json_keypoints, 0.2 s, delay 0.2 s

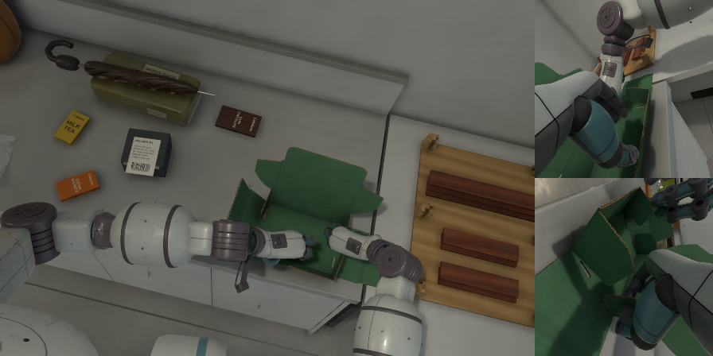R 513 -534 39, 62 -12 -78, 18 98 0, 0, tips 24 45 132, 28 64 133, 9 57 78. L 400 -371 114, 10 -16 -98, -29 94 -18, 53, tips 22 -21 153, 30 -94 155, 6 -94 155. Base. Camera 32 -229 1342, 43 -5 -90, 7 -99 9
{"right": {"points": [438.9, -519.5, 131.6, 511.4, -543.7, 38.5, 515.1, -524.0, 38.5], "thumb": [23.8, 45.2, 131.9], "index": [28.2, 64.1, 133.4], "middle": [8.5, 56.8, 78.3]}, "left": {"points": [388.0, -351.8, 231.9, 389.7, -336.5, 107.4, 411.1, -405.2, 120.8], "thumb": [21.6, -20.6, 153.4], "index": [30.0, -94.3, 154.8], "middle": [5.9, -94.1, 154.8]}, "base": [0.0, 0.0, 0.000]}

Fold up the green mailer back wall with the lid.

{"right": {"points": [441.1, -521.5, 122.8, 512.7, -545.8, 29.1, 516.4, -526.2, 29.0], "thumb": [27.5, 64.6, 121.4], "index": [31.9, 48.4, 123.0], "middle": [8.6, 56.1, 78.6]}, "left": {"points": [328.9, -336.6, 179.6, 326.0, -331.8, 54.6, 358.2, -392.0, 71.4], "thumb": [21.5, -22.9, 153.2], "index": [30.0, -93.0, 154.2], "middle": [5.9, -93.1, 154.8]}, "base": [0.1, -0.1, 0.000]}
